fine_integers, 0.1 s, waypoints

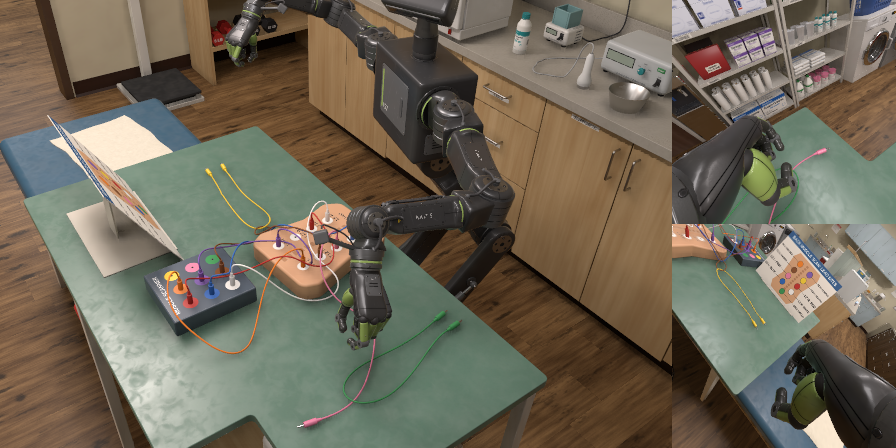R 403 -428 1109, -1 1 -100, 81 58 0, 11, tips 17 28 107, 17 66 108, 6 43 74, -10 40 66, -21 39 60. L 493 674 1056, 38 2 -92, 6 -100 0, 9, tips 18 -30 107, 18 -65 108, 6 -43 74, -10 -40 66, -22 -39 60. Base. Camera 806 1438 1989, -28 -73 -62, -94 35 1
40334,-42849,110858,-14327,-27852,-65,1130,1716,2841,10668,1745,6599,10768,611,4342,7397,-985,4037,6626,-2102,3915,5964,49281,67367,105584,-30696,-920,-6099,918,1756,-2968,10675,1784,-6464,10755,648,-4308,7378,-1002,-3995,6589,-2168,-3905,5998,0,0,0

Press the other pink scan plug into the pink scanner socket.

40348,-42855,110901,-14288,-27916,-38,1220,1711,2806,10636,1709,6646,10774,581,4380,7354,-987,4036,6624,-2121,3920,5951,50801,70902,105533,-29639,-4103,-7020,892,1757,-2980,10617,1782,-6475,10761,646,-4309,7388,-1036,-3992,6520,-2096,-3874,5975,-9,1,0
